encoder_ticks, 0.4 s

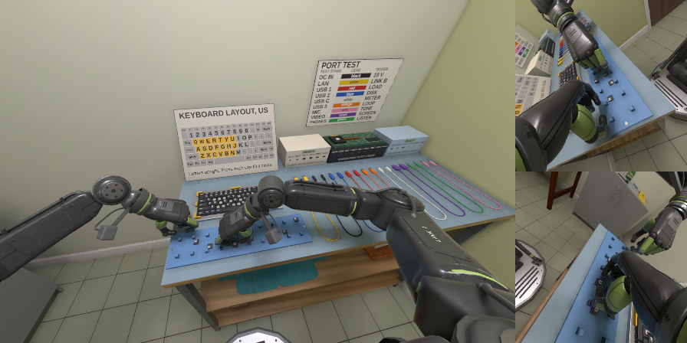R joints 65 35 -77 113 79 -60 -16, 373 -4 12, 1 0 -100, 2 100 0, 11, tips 17 28 106, 18 66 108, 6 43 75, -10 41 66, -21 39 60. L joints 64 52 -67 103 101 -69 -47, 428 152 35, -1 0 -100, 1 100 0, 11, tips 18 -29 106, 17 -66 108, 7 -43 74, -10 -40 66, -22 -39 59. Torso joints 363. Base. Camera 106 -16 516, 75 -16 -64, -20 -98 0
2784,2447,1175,3336,2951,1361,1862,11,17,28,106,18,66,108,6,43,75,-10,41,66,-21,39,60,2773,2638,1287,3222,3201,1262,1518,11,18,-29,106,17,-66,108,7,-43,74,-10,-40,66,-22,-39,59,363,0,0,2048

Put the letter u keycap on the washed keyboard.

2776,2446,1171,3330,2947,1366,1855,3,17,33,106,18,58,108,5,43,74,-10,41,66,-21,39,60,2773,2638,1287,3222,3201,1262,1518,11,18,-28,106,18,-66,108,7,-43,74,-10,-40,66,-21,-39,59,363,0,0,2048
